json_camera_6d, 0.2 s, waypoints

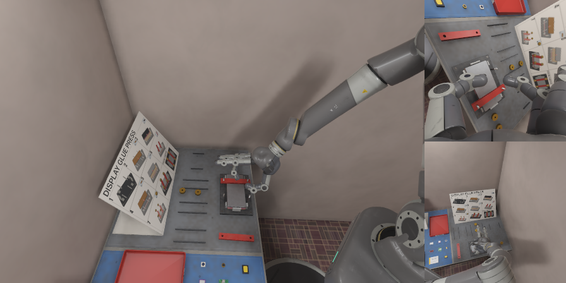R 112 160 803, -64 70 32, -75 -66 -4, 29, tips 0 -27 158, 30 124 157, 0 25 160, -30 122 159. Base. Camera 810, 3 -72 -70
{"arm": {"position": [0.112, 0.160, 0.803], "rotation": [-0.184, 0.270, -0.945, -0.750, -0.660, -0.042], "gripper": 0.029, "thumb": [0.000, -0.027, 0.158], "index": [0.030, 0.124, 0.157], "middle": [0.000, 0.025, 0.160], "ring": [-0.030, 0.122, 0.159]}, "base": [0.000, 0.000, 0.000]}

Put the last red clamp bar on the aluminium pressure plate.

{"arm": {"position": [0.110, 0.170, 0.795], "rotation": [-0.017, 0.410, -0.912, -0.839, -0.502, -0.210], "gripper": 0.029, "thumb": [0.000, -0.027, 0.158], "index": [0.030, 0.124, 0.157], "middle": [0.000, 0.025, 0.160], "ring": [-0.030, 0.125, 0.157]}, "base": [0.000, 0.000, 0.000]}
